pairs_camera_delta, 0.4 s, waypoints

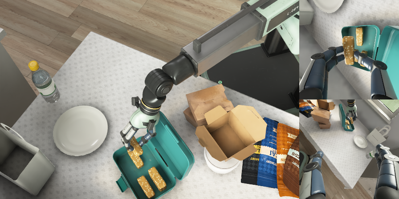R -86 -391 1176, 3 100 7, -89 5 -45, 126, tips 0 -75 146, 12 74 147, -12 74 147. L -44 138 1088, -29 75 59, 86 -7 50, 21, tips 0 20 145, 12 -19 146, -12 -17 146. Camera 1134, -7 -50 -86

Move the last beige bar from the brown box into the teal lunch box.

L: position x=-1 y=+17 z=+27 rotation rx=+2.1 ry=+3.9 rz=-5.9 grip=-15 thumb thumb_x=+0 thumb_y=-11 thumb_z=-4 index index_x=+0 index_y=+9 index_z=-3 middle middle_x=+0 middle_y=+8 middle_z=-2
